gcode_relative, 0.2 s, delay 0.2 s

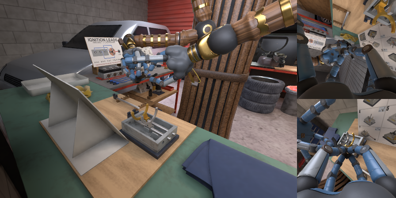R 383 -263 223, 58 63 -51, -22 -48 -85, 21, tips 0 -18 178, 19 0 178, 0 22 178, -18 1 178. L 383 -181 252, -3 -87 -50, 48 43 -77, 28, tips 0 23 179, 146 0 158, 0 -24 179, -146 0 158. Base. Camera 876 114 395, -77 -49 -42, -54 84 3

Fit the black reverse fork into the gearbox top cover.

T1 G91 G1 X0.0 Y0.0 Z0.0 A0.0 B0.0 C0.0 S6.5
T2 G91 G1 X0.0 Y-5.4 Z-2.9 A0.0 B0.0 C0.0 S12.6
T2 M100 (thumb) 0.0 -3.4 0.0
T2 M100 (middle) 0.0 3.9 0.1
